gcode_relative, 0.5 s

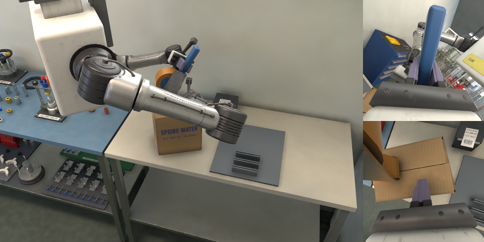R 391 41 1111, 15 66 -73, 97 -23 0, 0. L 415 84 1289, -10 -97 22, -82 20 53, 22. Base. Camera -31 -1027 2039, 27 71 -66, 93 -37 -3

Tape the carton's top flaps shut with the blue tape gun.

T1 G91 G1 X0.0 Y0.0 Z-1.8 A0.0 B0.0 C0.0 S0.3
T2 G91 G1 X106.1 Y-26.0 Z-28.1 A3.4 B13.9 C0.4 S0.0
